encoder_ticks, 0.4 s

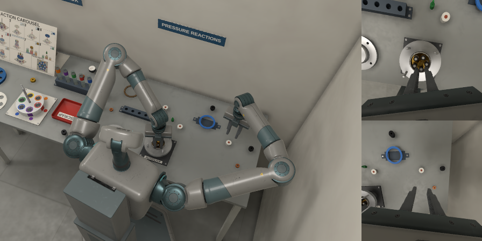R joints 120 55 -105 110 -71 94 -124, 538 -321 200, -1 0 -100, -4 -100 0, 36. L joints 119 10 -109 134 103 -61 141, 355 -1 83, 0 1 -100, 44 -90 0, 20. Torso joints 585. Base. Camera -421 -423 1623, 52 21 -83, 46 -89 6
3414,2671,853,3299,1246,3113,633,36,3404,2161,805,3567,3223,1349,3657,20,585,0,0,2048

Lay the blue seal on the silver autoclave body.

3414,2671,853,3299,1246,3113,633,36,3445,2187,858,3552,3309,1312,3609,20,585,0,0,2048
